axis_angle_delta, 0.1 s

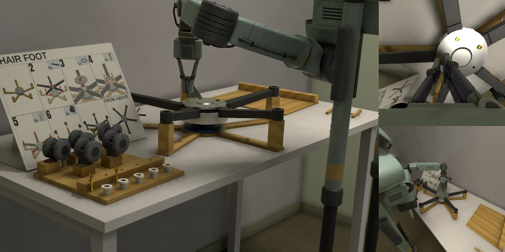R 640 87 134, 0 -1 -100, -82 -58 1, 6. Base. Camera -558 1474 513, 63 -73 -26, -75 -66 3

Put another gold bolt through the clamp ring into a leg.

position: 0.0 0.0 -0.6; gripper: 0.4
base: 0.0 0.0 0.0
